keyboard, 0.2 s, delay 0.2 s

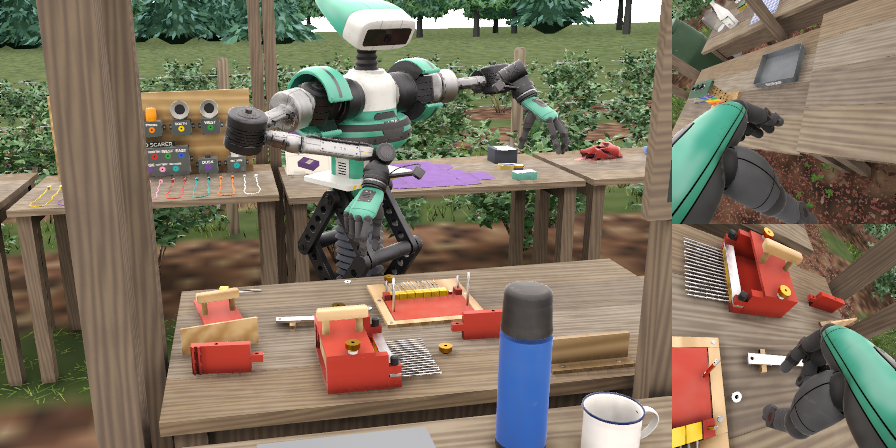R 64 513 1563, -1 100 0, -47 -1 -88, 24, tips 15 19 124, 15 74 125, 7 43 74, -10 40 66, -22 39 60. L 551 352 1915, 0 100 0, -71 0 71, 96, tips 15 12 123, 21 -106 124, 4 -106 125, -13 -107 122, -28 -104 102. Base. Camera 1505, -1 28 96, 100 3 0

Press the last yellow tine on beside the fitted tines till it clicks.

R> a53 f14 w8 e9
